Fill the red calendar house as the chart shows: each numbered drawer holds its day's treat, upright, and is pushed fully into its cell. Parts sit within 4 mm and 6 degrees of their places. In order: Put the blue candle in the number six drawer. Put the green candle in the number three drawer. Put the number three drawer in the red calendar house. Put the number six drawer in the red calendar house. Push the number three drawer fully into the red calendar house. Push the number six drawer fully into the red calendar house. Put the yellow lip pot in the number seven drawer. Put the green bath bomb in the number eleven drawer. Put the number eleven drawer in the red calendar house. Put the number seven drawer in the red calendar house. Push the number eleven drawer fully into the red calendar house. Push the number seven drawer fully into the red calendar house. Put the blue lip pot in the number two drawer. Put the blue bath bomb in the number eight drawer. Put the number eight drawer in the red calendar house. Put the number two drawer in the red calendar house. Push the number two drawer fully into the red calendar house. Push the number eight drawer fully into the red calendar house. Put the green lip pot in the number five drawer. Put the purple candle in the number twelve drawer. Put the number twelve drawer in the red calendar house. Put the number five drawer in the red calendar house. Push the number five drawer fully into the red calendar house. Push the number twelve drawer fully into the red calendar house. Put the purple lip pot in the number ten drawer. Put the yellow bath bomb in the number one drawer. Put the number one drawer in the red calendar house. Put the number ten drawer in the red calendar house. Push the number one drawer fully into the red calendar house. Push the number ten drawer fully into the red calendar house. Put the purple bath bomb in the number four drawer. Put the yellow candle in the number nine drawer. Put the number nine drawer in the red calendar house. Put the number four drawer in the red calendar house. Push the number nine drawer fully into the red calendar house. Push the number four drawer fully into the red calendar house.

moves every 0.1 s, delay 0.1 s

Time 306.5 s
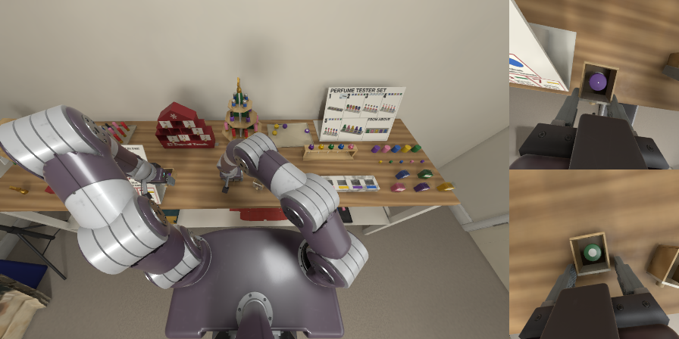C557 R476695363500597526600500500071e504584316 L407662340499597526600500501052e432549294 E500557

R501499499500500500490
R501499499500500500490
R501499500500500500490
hold
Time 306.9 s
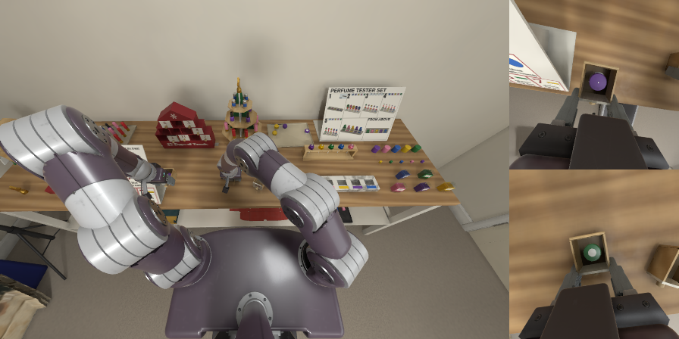C557 R476695363500597526600500500052e504584316 L407662340499597526600500501052e432549294 E500557

R501499499
hold
hold
hold
hold
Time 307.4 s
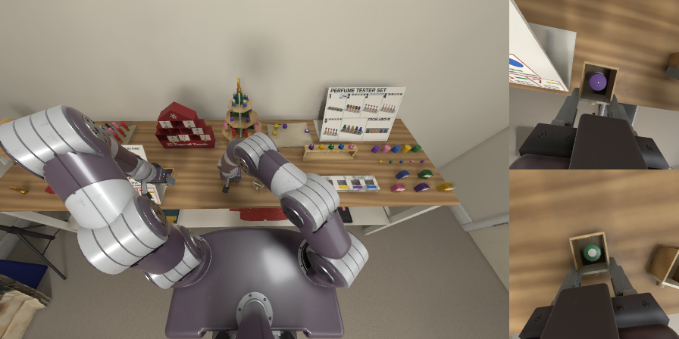C557 R476695363500597525600500500052e504584316 L407662340499597526600500501052e432549294 E500557

R501487499 L504486498
R502476499 L508473495
R509471500501500500500 L518471490
R519476500 L526477487
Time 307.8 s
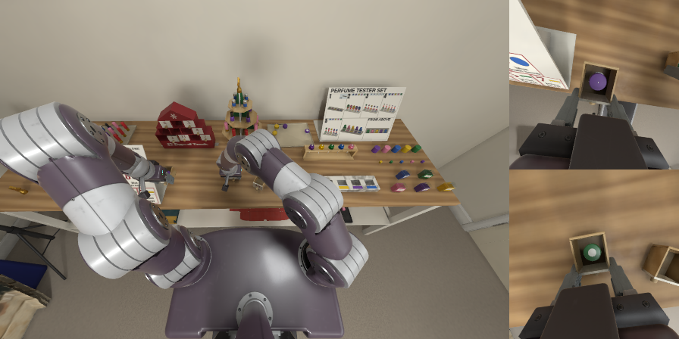C557 R477689363500597526600500501052e505580315 L409656338499597526600501501052e435545291 E500557

R529482502 L532484485
R536487504 L535488484500500499500
R539490504 L536490484
R539490503 L533493483
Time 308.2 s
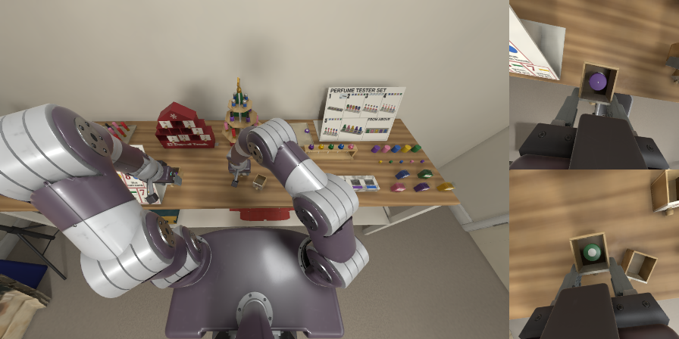C557 R489682365500596526600500501052e512572315 L422649333499596526600501501052e445539282 E500557

R539489503 L521506484e505496496
R540489503 L509517486e496503506
R539491504 L502514492e495505507
R540491504 L500505496
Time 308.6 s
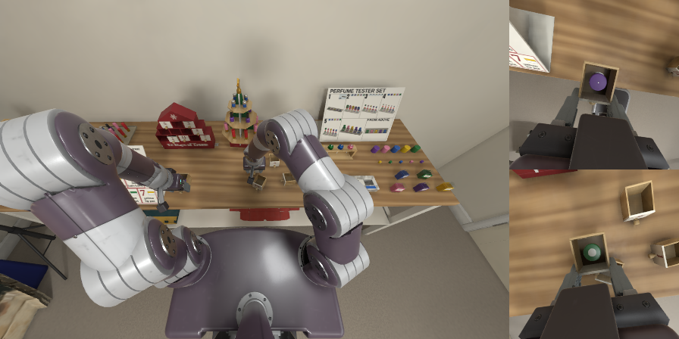C557 R505679366500596526600500501052e522566316 L429654328500597526600500501052e447539280 E500557

R540489503 L501499498
R540490502
R539491502
R540493501
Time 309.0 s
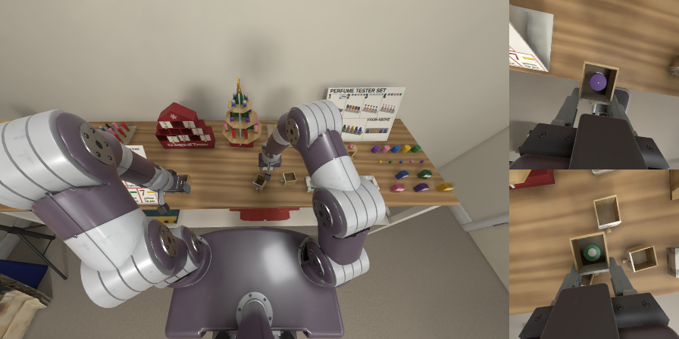C557 R521675368499596526600500501052e532561316 L429654327500597526600500501052e447539280 E500557

R540493501
R540494499
R540495498
R541497497
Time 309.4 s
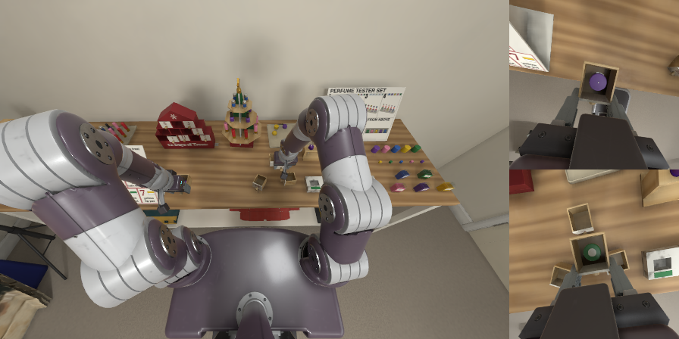C557 R538673368500596526600500501052e541557317 L429654327500597526600500501052e447539280 E500557

R541498497
R541499496
R541499495
R541499494
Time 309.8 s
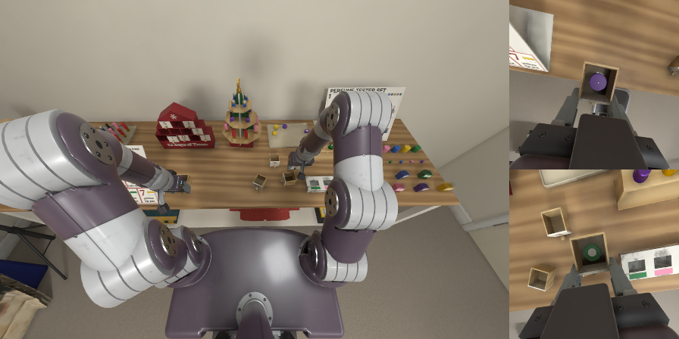C557 R555672367500596526600500501052e551556317 L429654327500597526600500501052e447539280 E500557

R539499495
R534500495
R521500496
hold
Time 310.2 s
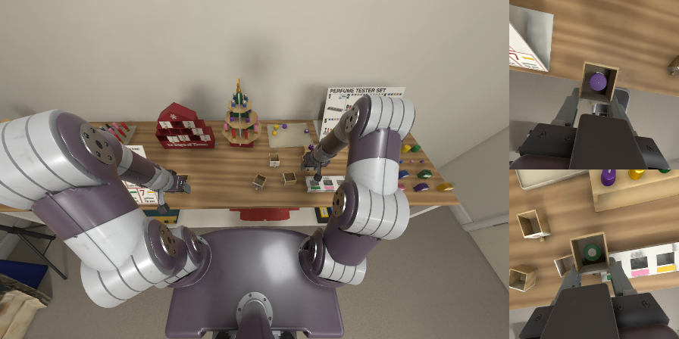C557 R568672365500596526600500501052e560557315 L429654327500597526600500501052e447539280 E500557

R501499499
hold
hold
B501506500
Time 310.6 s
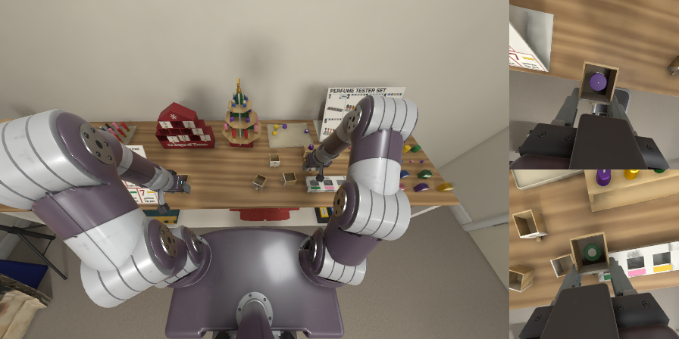C557 R570672365500596526600500500052e562557314 L429654327500597526600500501052e447539280 E500557

B502517501
B503530501
B504541501
B505551502
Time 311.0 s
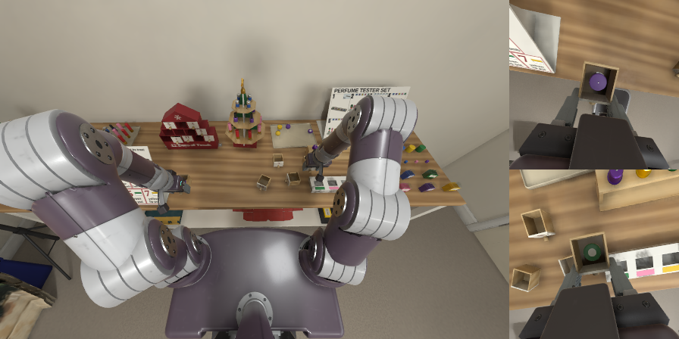C557 R569673365500596526600500500052e562557314 L428654327499597526600501501052e447539280 E500557

B505559502
B506565502
B506566502
B506567503
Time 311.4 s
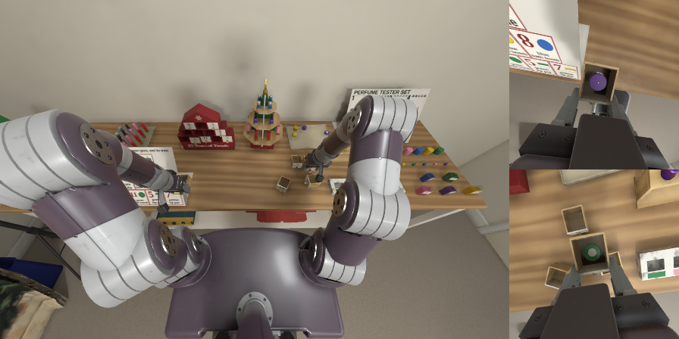C557 R570672365500596526600500501052e565557314 L429654327500597526600500501052e450539280 E500557

B506565503
B506560502
B505552502
B504544501
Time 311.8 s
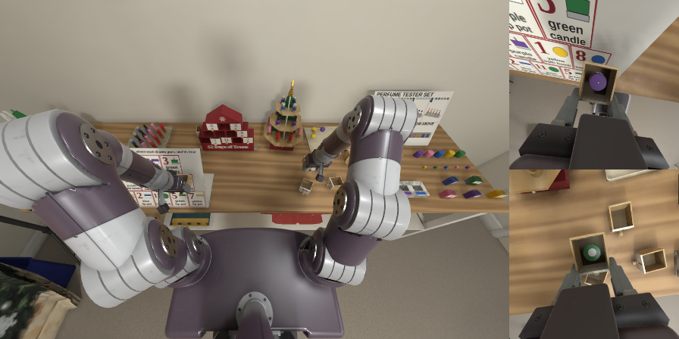C557 R571672365501596526600499500052e566557314 L430654327500597526600500501052e451539279 E500557

B503532501
B502520501
B501509501
hold
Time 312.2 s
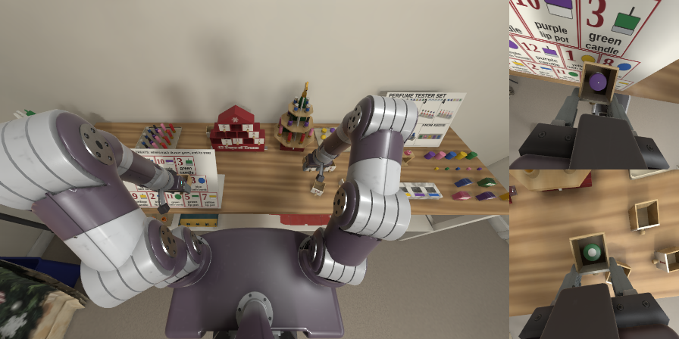C557 R571672365501596526600499500052e564557314 L430654327500597526600500501052e449539280 E500557

hold
hold
hold
R497499500 Le502504495
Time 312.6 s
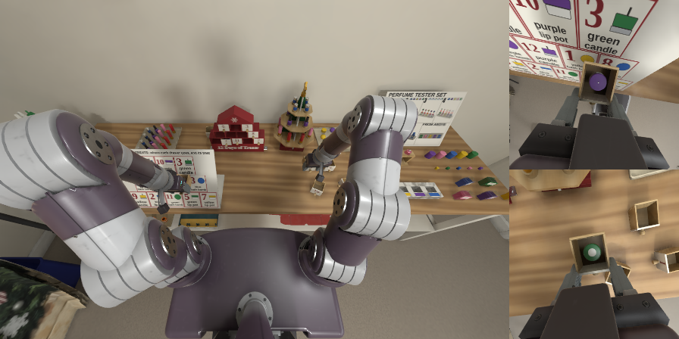C557 R570672365500596526600500500052e561557314 L429654327500597526600500501052e447539280 E500557

R487499503500501500500
R476499507
R469498510500501500500
R466499511500502500500
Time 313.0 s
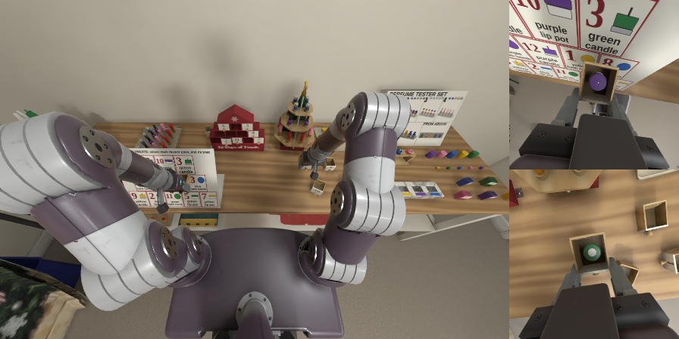C557 R564671367501597526600499499052e558556316 L429653327500597526600500501052e448539279 E500557

R464498512
R464498511501502501500
R464498511
R465499510500502501500
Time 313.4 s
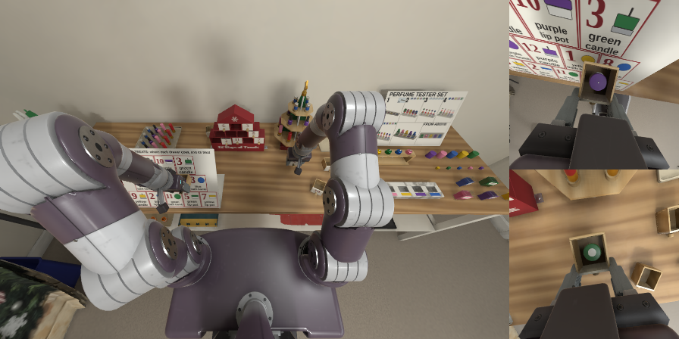C557 R549671372501596526600499497052e550556318 L429653327500597526600500501052e448539278 E500557

R464499511
R464499511500502500500
R465499511
R466499510501501501500
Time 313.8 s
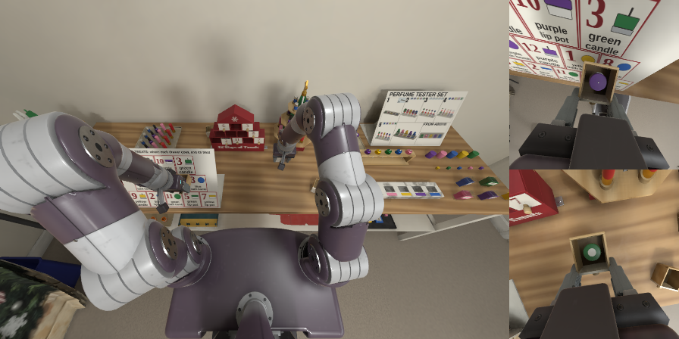C557 R534671377503597526600499494052e541559320 L429653327500597526600500501052e448539278 E500557

R465499511501502501500
R465498511
R465498511500501500500
R465499511500502501500
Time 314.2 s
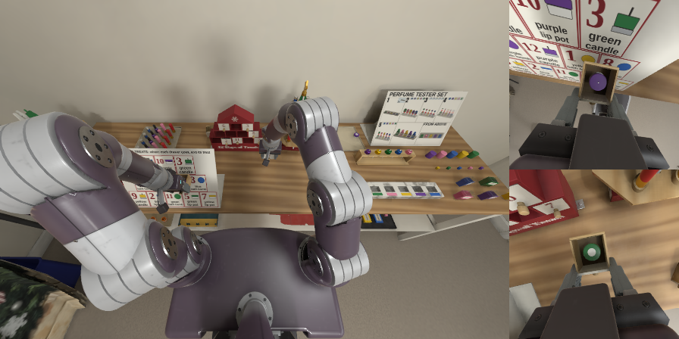C557 R520671382503597526600499492052e533563322 L429653327500597526600500501052e448539278 E500557

R465499511
R466499511500502501500
R466498511
R466499511501501500500
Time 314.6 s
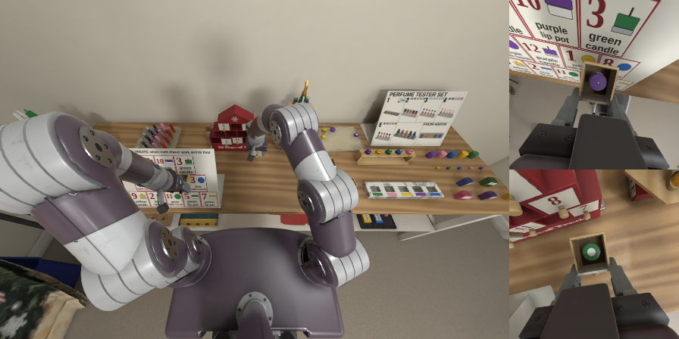C557 R505671387503597525599500489052e525568324 L429653327500597526600500501052e448539278 E500557

R468503511501502500500
R474507510501503501500
R484511511
R495513511
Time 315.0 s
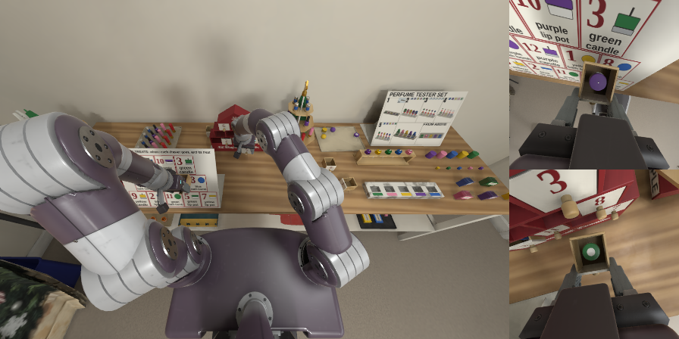C557 R493673392504597525599500486052e517576326 L429653327500597526600500501052e448539278 E500557

R501508507500500500500
hold
hold
R501499499
